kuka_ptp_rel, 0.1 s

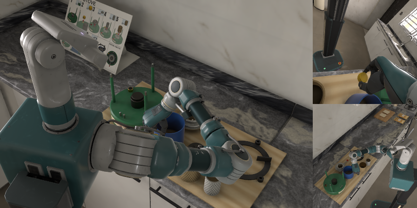R joints 42 44 -50 99 95 -90 -78, 428 -117 134, 0 0 -100, -53 85 0, 15, tips 15 25 124, 15 66 125, 7 44 63, -10 41 57, -22 41 51. Torso joints 890. Base. Camera -463 -373 1150, 71 20 -68, 26 -96 0

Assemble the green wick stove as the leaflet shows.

PTP_REL {A1 1.52, A2 0.20, A3 1.25, A4 1.35, A5 0.74, A6 -0.11, A7 4.61}
GRIP(0.3)
SET_ring({ring_x 0.4, ring_y 1.5, ring_z -0.9})
